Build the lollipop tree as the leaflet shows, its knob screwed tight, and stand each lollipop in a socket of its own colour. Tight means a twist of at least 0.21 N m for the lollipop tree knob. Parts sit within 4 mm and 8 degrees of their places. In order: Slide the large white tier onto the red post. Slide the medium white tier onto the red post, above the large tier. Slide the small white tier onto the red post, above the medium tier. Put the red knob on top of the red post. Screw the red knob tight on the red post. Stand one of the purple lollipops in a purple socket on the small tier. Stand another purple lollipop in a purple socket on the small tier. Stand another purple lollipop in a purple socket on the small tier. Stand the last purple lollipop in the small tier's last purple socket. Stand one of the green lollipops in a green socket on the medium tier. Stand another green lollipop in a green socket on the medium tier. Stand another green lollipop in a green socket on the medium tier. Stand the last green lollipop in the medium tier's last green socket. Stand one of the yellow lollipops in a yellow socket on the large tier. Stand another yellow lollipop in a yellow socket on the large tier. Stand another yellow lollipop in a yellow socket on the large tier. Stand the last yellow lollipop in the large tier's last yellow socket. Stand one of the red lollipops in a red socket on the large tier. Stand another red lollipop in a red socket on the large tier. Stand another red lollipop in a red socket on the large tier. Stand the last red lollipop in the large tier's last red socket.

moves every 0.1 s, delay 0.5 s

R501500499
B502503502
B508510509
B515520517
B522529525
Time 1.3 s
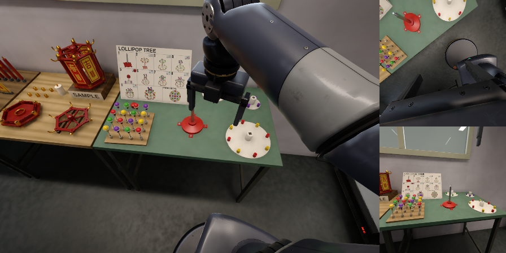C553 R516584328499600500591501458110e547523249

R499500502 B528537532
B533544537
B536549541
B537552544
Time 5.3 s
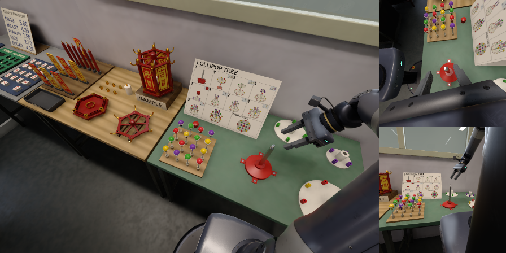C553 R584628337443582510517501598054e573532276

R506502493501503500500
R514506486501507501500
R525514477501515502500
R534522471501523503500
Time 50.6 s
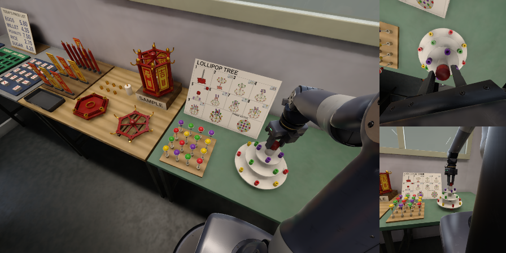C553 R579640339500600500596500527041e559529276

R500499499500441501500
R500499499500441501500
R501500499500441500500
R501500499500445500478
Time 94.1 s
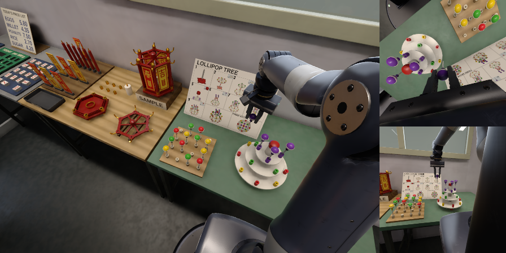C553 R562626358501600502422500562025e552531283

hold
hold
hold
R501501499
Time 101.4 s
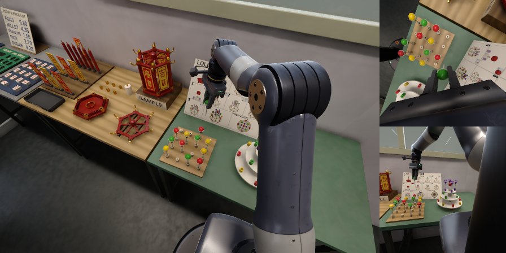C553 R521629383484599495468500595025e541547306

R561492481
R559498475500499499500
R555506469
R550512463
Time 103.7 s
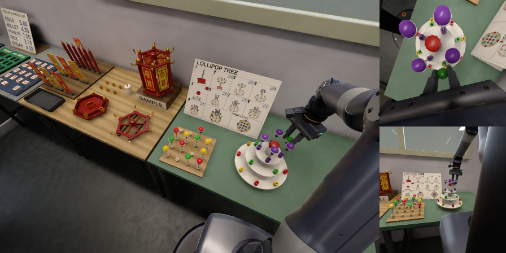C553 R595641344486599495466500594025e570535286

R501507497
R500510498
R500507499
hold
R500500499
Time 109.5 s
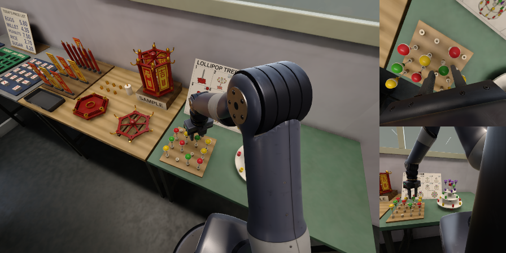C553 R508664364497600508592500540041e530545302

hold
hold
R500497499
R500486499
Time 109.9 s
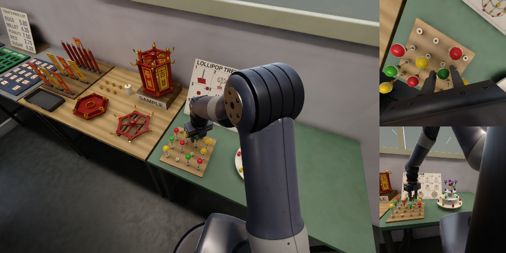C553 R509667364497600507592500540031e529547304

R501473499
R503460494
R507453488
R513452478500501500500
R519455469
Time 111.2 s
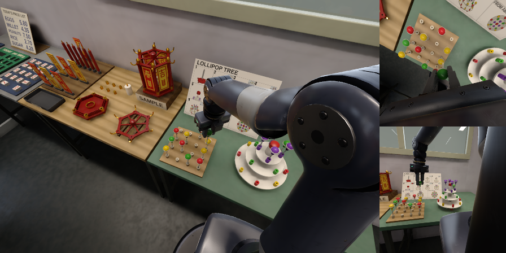C553 R520633346496600508592501538025e541528274

R556496473498501499500
R558502481
R559510491499501499500
R558516501499501499500
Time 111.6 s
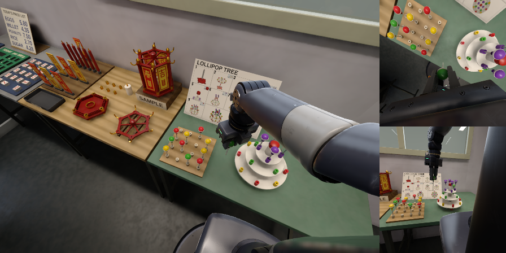C553 R536625328497600507593500537025e548523252

R552525511499501499500
R543532517
R529534515
R515529509
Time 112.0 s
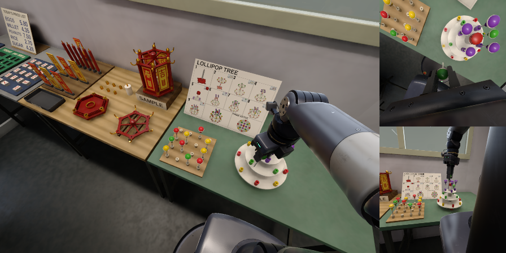C553 R559623317497600506593501536025e548523242

R506517504
R502506501
hold
hold
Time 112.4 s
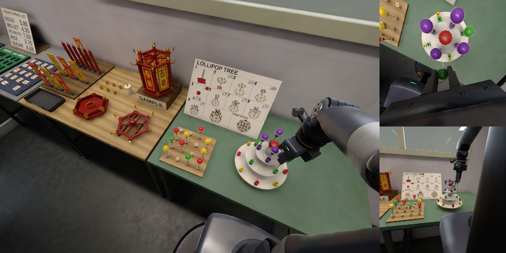C553 R581633320497600505594501535025e554524257

hold
hold
R500500500
hold
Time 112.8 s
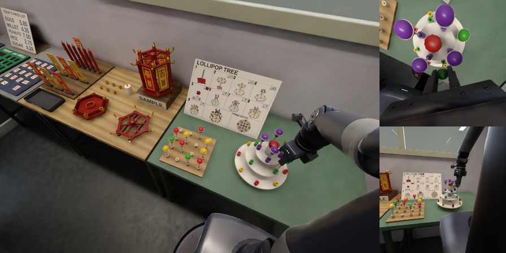C553 R585641323498600505594500535025e558525264

R500500500
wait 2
R501501500
R502503500
R501508499
R500512499
R500513499
R500511499
R500507499
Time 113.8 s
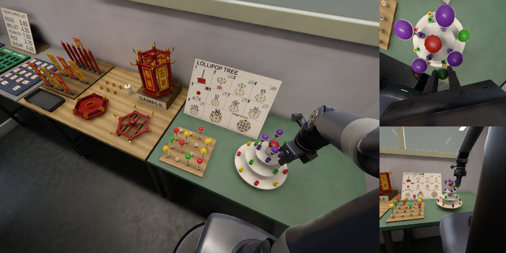C553 R585641323498600505594500535025e558526265

R500503500500500500516
R500501500
hold
hold
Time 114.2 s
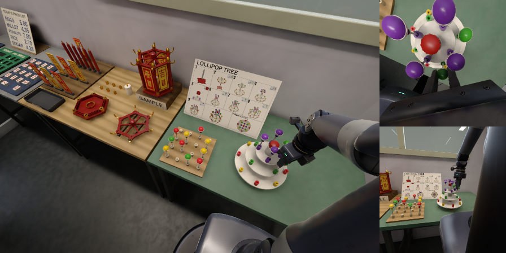C553 R585645323498600505594500535025e560526268

R501497499
R501486499500501500500
R500473498
R497463495500504500500
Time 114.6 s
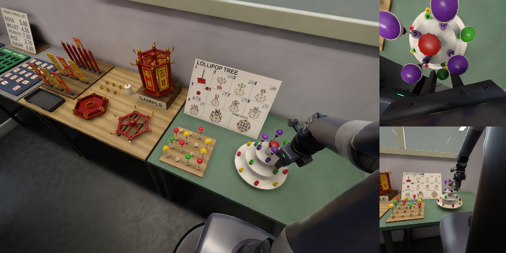C553 R585648323498600505594500535038e561527269

R493460491500508500500
R483469487500510500500
R471480487500511500500
R457493493500514500500
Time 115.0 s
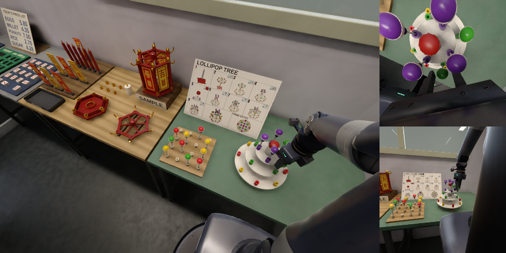C553 R585645323498600505594500534041e560526268

R446503500500518500500
R442509508501522500500
R442512515501524501500
R443513520501525501500
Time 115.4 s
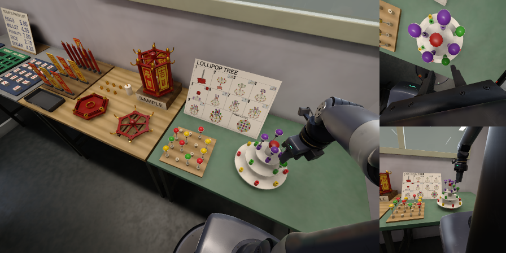C553 R581630320499600505597500524041e552523254

R444514523501525501500
R444514525501526501500
R445514527501527501500
R446515528501527500500
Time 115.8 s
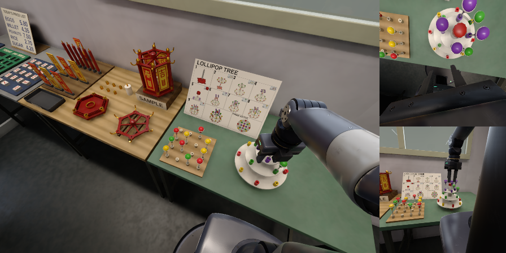C553 R560630320501600506600499498041e549523248

R447515530501526500500
R448515531502524501500
R448516531502523501500
R450517532501522500500
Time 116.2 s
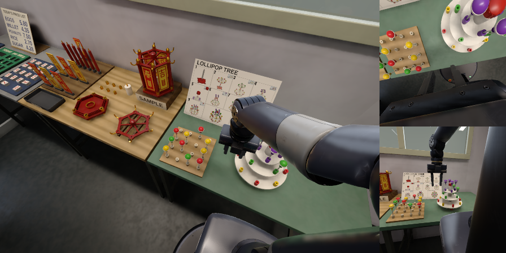C553 R535635329503600506592499461041e546524261

R451518533501520500500
R452521533501517500500
R455523531501513501500
R466524524500508501500
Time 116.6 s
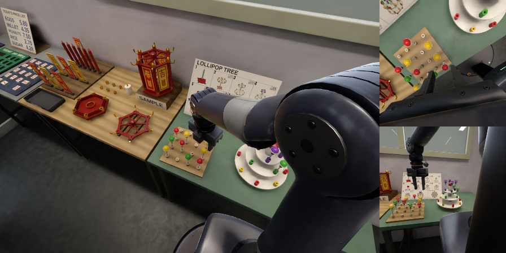C553 R512642341506600505570499429041e535530278

R479522516500504501500
R491514508
R497505502
hold
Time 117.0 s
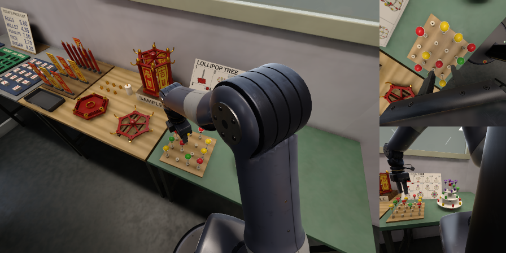C553 R490649355508600504546499411041e521542293

hold
R502508499
R503517499
R502520499
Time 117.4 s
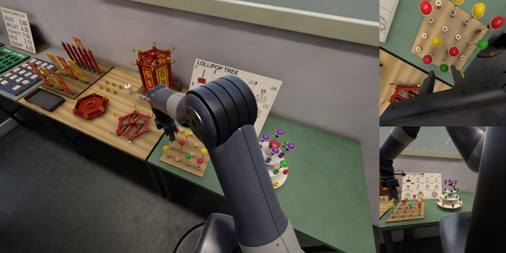C553 R480658362508600502539499408041e513552302

R501517499
R501511499
R501506499501500500478
hold
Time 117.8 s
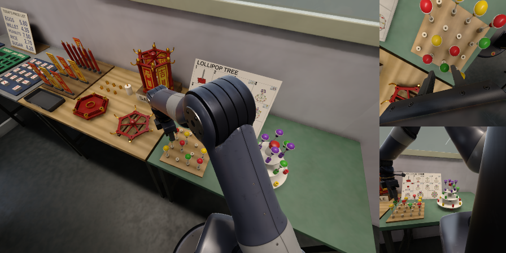C553 R480659363508600503539500408041e513553302

hold
hold
hold
hold
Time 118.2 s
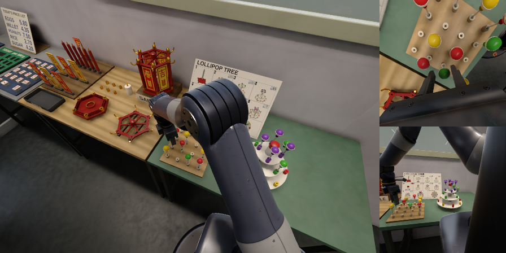C553 R480667362508600503539500408041e511556305

R501497499
R501486499
R501473500
R504460502
R509453503
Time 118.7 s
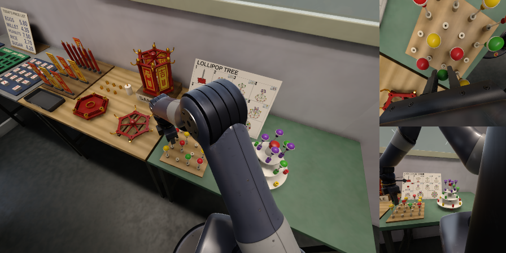C553 R480667362508600504539500408025e511556305

R520453505500501499500
R532456507
R545466503
R553475497500501499500
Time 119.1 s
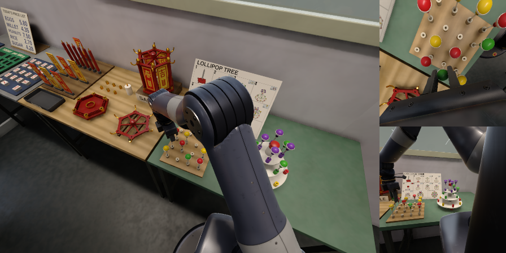C553 R481660363508600504539500408025e513553303

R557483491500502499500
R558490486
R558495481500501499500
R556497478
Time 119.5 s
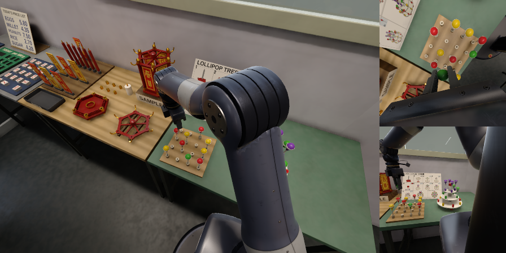C553 R491640365508600504538500408025e520545297

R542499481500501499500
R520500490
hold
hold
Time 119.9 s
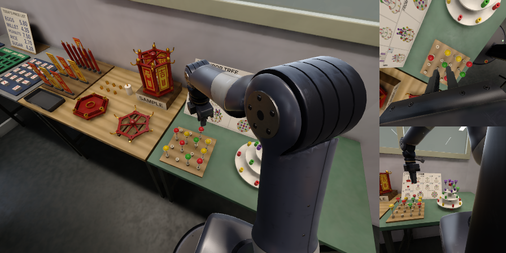C553 R515634361509600504537500407019e533536290

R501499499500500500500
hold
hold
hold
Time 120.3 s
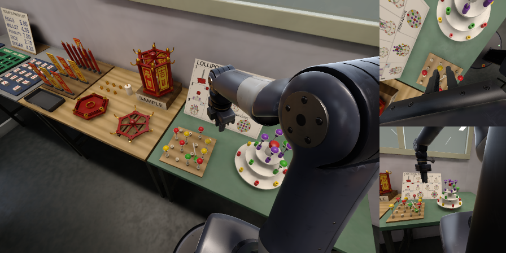C553 R530634355510599504536500407019e540531283

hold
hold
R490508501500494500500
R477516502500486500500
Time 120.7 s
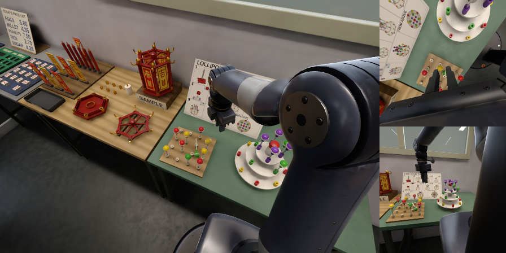C553 R530634355510599504536500407019e540531283

R464516500500476501500
R457512497500469501500
R461514499500467501500
R471518504500469501500
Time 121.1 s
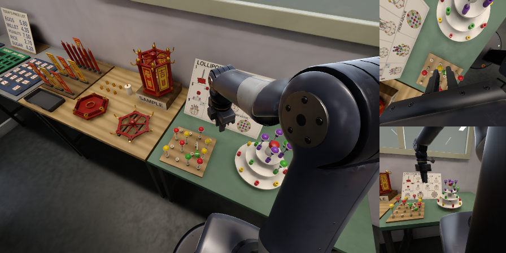C553 R529634355510599504536500407019e540531283

R483527512499467501500
R493536519499464500500
R503542522500464501500
R507542521500468501500
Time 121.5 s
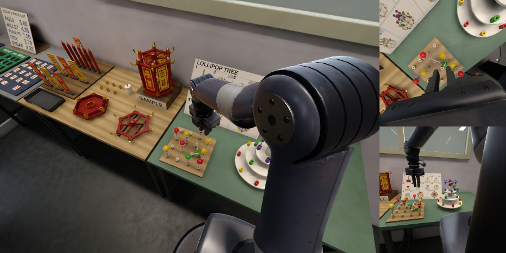C553 R513641355507599507569500428019e534534286

R508535515500479500500
R505526508500489500500
R503514503
hold
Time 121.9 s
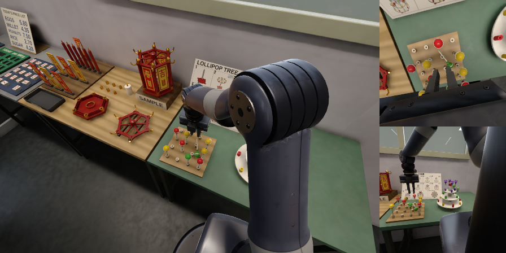C553 R507655362503600508596499471019e529540295

hold
hold
hold
hold
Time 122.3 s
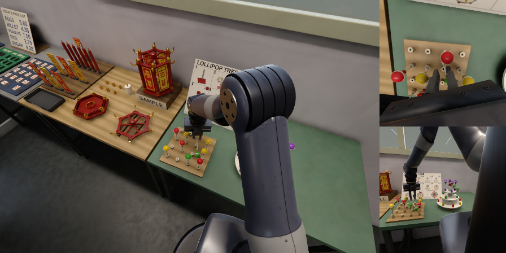C553 R509669367500600508600500499019e528549306

hold
R501498498
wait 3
R500506499
R500513500
R501515501
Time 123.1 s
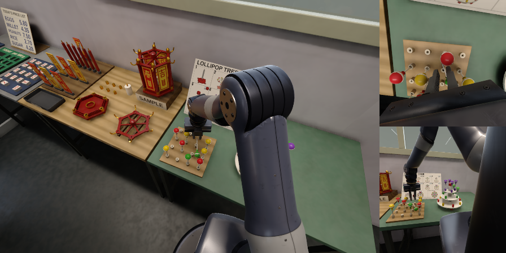C553 R509669368500600509600500499019e528550307

R501514501
R501513500
R500512500
R500510500
R501507500
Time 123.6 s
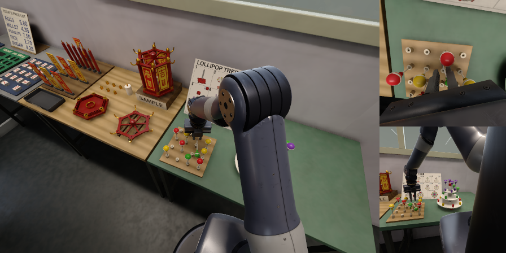C553 R509672368500600508600500499019e528551308

R501503500
hold
R500499499
R500499499500500500481
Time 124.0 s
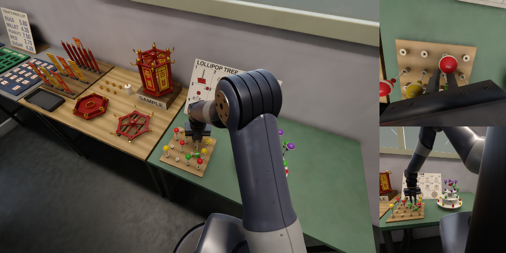C553 R509678368500600509600500499019e527555311

hold
hold
hold
hold
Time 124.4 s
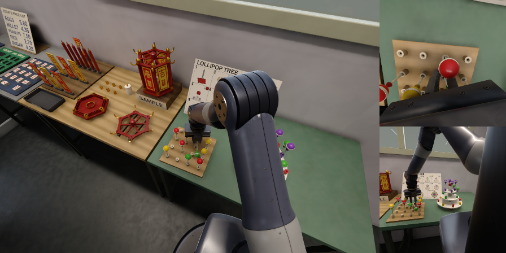C553 R509680368500600509600500499019e526556312

hold
R501496499
R501489498
R500483498
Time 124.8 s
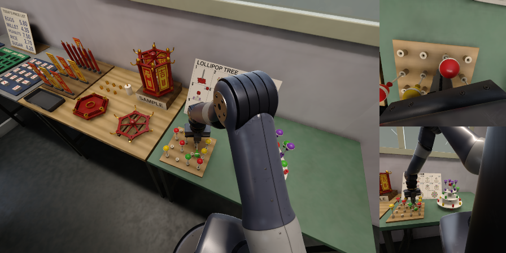C553 R509680368501600509600500499003e526556312

R499481498
R497480499
R496478499
R497475499
R499473498
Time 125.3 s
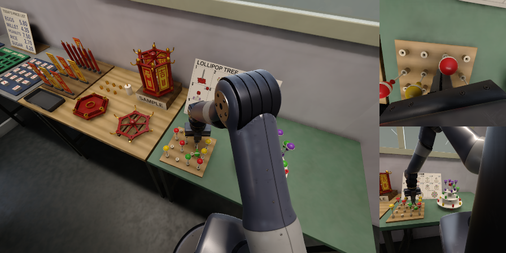C553 R509677368500600509600500499003e527555311

R500472498
R501474498
R501481498
R501491498
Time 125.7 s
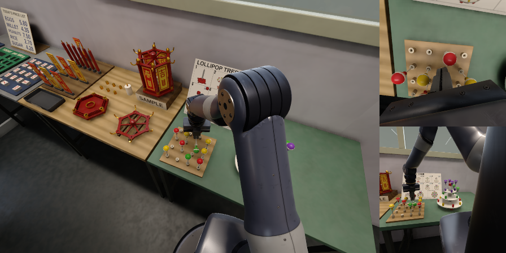C553 R508668368500600509600500499003e527551307

R500497499
hold
hold
R504490500
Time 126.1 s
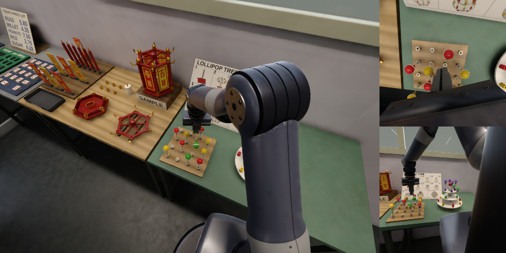C553 R508657368500600509600500499003e529545302

R510480502
R526479507499499500500
R541483511498498500500
R550488513498497501500
R555491512498497500500
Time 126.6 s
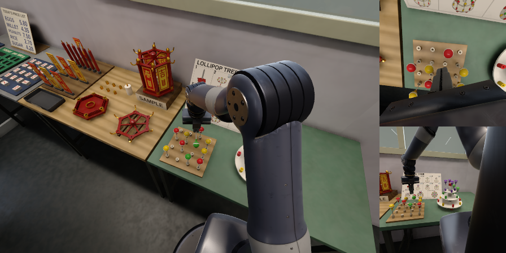C553 R507656367500600509600500499003e529544300

R556495510497497499500
R557498508497496499500
R558501506497496500500
R558502504497496500500
